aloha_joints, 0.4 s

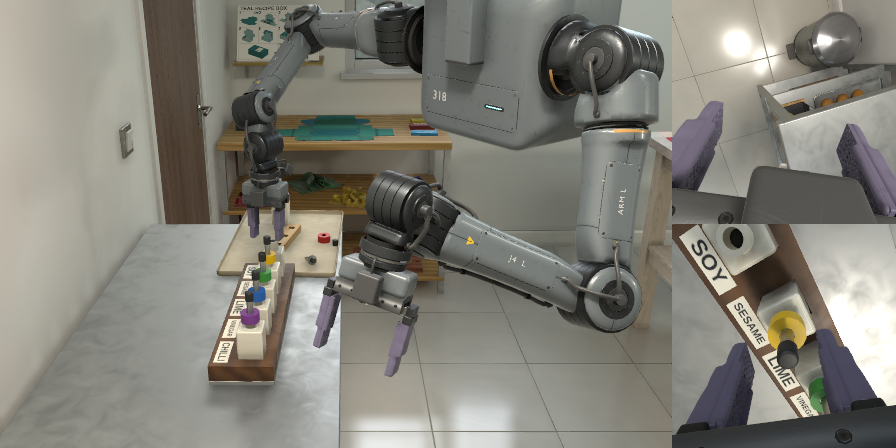R joints 81 94 -116 122 -58 -17 77, 256 -453 1036, 1 1 -100, -59 81 0, 51. L joints 13 17 -24 118 41 -110 19, 490 220 1142, 33 1 -94, 50 -85 17, 94. Torso joints 639. Camera 966 874 1640, -52 -77 -36, -82 57 -1
[0.227, 0.303, -0.415, 2.060, 0.707, -1.913, 0.334, 1.00, 1.407, 1.634, -2.017, 2.135, -1.018, -0.303, 1.349, 0.55, 0.639]

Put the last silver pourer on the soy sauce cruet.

[0.227, 0.304, -0.416, 2.059, 0.707, -1.913, 0.334, 1.00, 1.474, 1.831, -2.030, 2.086, -1.045, -0.222, 1.028, 0.85, 0.639]
